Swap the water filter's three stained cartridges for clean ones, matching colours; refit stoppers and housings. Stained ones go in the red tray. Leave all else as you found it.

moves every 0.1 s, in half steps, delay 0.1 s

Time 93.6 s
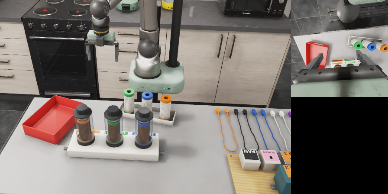C537 R454657537500600500600500495110e501586613

hold
R500502500
Re499492499
Re497482497
Re499474496
Re497468494
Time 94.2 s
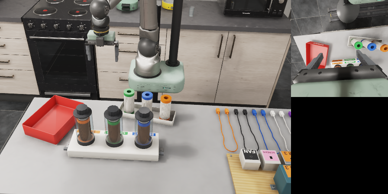C537 R454657537500600500600500495110e501583613

Re496464493
Re496464493
Re496466493
Re496468493
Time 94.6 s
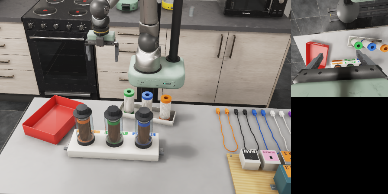C537 R454657537500600500600500495110e500575611

R500500500e496474493
R500498500e497480494
Re499488499
hold
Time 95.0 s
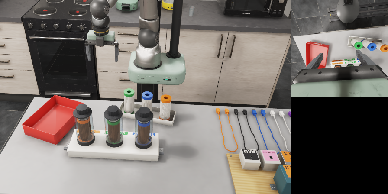C537 R454657537500600500600500495110e499570610

hold
hold
hold
B500494500
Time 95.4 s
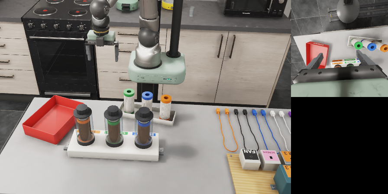C537 R454657537500600500600500495110e499570610

B500480500
B500465500
B501454501
B501451501
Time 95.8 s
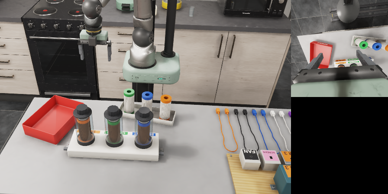C537 R440657537500600500600500495110e485570611

B500455500
B500466500
B500482500
hold
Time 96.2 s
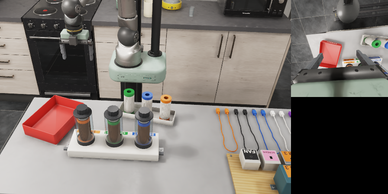C537 R425657538500600500600500495110e471570611

hold
hold
hold
hold
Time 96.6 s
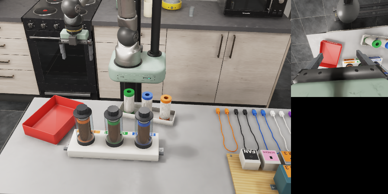C537 R425657538500600500600500495110e470570611

R501498499500504500460
R501492493500526500460
R503486486500550500460
R507484470500562500500
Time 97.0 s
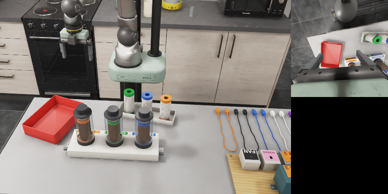C537 R426655536500600500597500475110e470570611

R509484455500564500500
R512488441500562500500
R514492432500562500461
R515496429500562500500
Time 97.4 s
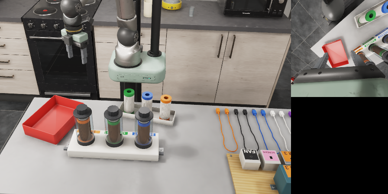C537 R428652526500600500578500437067e468571605

R513498428500562500500
R512498429499562499500
R515500429497564500500
R515500429499564501500
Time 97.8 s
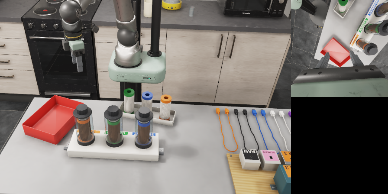C537 R432652508500600500534500406066e465575591

R515500429500562500500
R515502429500562500500
R515504429499562501500
R515504429499562501500
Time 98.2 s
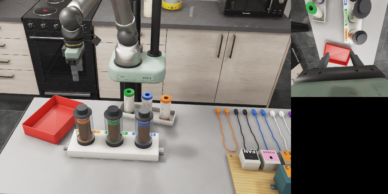C537 R436652492500600500486500401066e464581577

R513504428499562499500
R515506429499562499500
R514508432500562500500
R512510438499562501500
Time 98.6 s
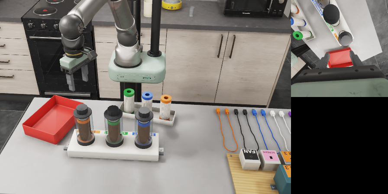C537 R439653478500600500447500415066e465588566

R509514446499562501500
R509514460500562500500
R504514473500562500500
R503512486500562500500
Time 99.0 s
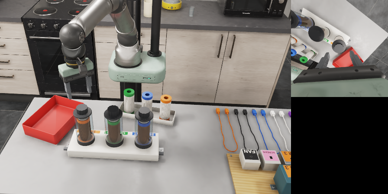C537 R441656467500600501411500455066e467598554

R501510493497562500500
R500508497499562501500
R500506500500560500500
R500504500500544500500
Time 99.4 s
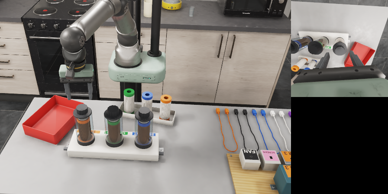C537 R441658466500600500400500502066e470599552

R501502501500526500500
hold
R500500500500502500500
hold
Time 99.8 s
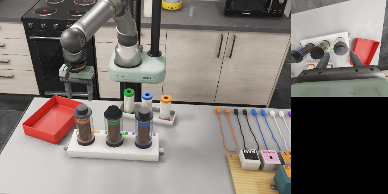C537 R442659466500600500401500514066e470599552

hold
R499514507500504500500
R497530514500510500500
R499542516500510500500
R499548513500510500500
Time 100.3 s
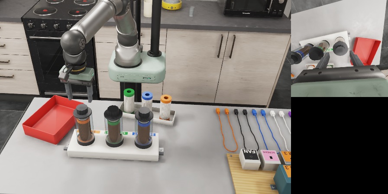C537 R441663468500600500402500518066e471598554

R499548510500510500500
R499544504500510500500
R500536500500508500500
R500526500
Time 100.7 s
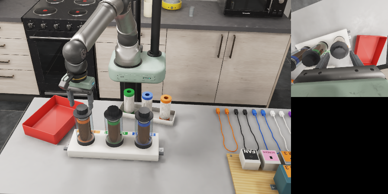C537 R441672470500600500403500525066e472598553

R501514501500502500500e510504496
R500504500
hold
hold
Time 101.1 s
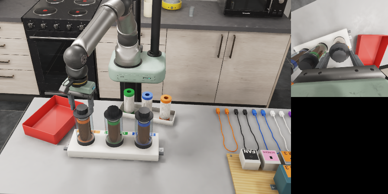C537 R441676470500600500404500527066e473599552

R500498500500500500460
R500500500500500500460
R500500500500500500460
R500500500500500500490
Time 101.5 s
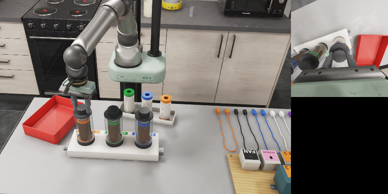C537 R441676470500600500404500527041e473599552

R500500500500496500490
R500500500500472500490
R500500500500442500500
R500500500500414500500
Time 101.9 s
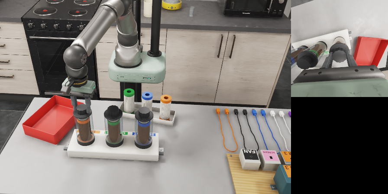C537 R441676470500600500400500506041e472599553

R500500500500398500500
R500500500500392500500
R500500500500392500500
R500500500500392500500
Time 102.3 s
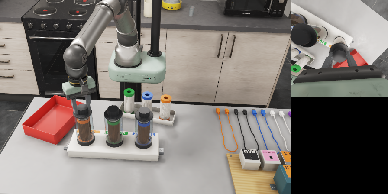C537 R441676470500600500427500431041e467598554

R500498500500392500500
R500498500500392500500
R500498500500392500500
R500498500500392500500
